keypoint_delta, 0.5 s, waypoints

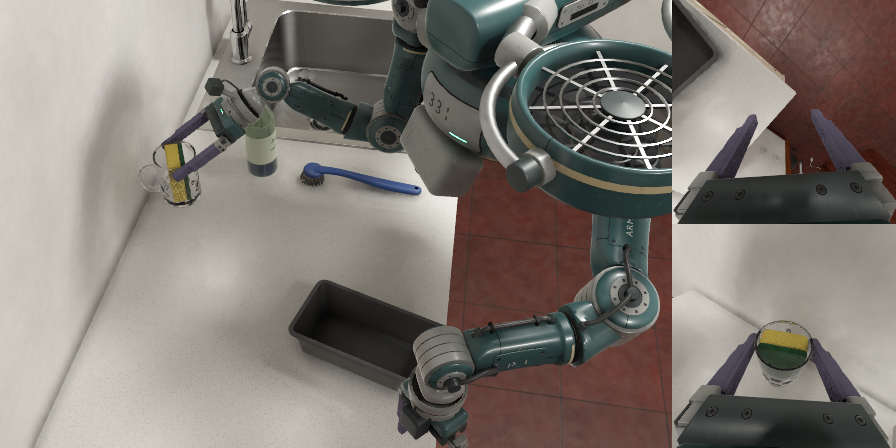R -293 980 1051, -81 50 -31, -36 0 93, 76. L 124 987 486, 0 100 0, 58 0 -81, 80. Camera 1144, 0 74 67, 100 0 0

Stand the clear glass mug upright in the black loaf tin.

R563488448613499443540498362 L500500500
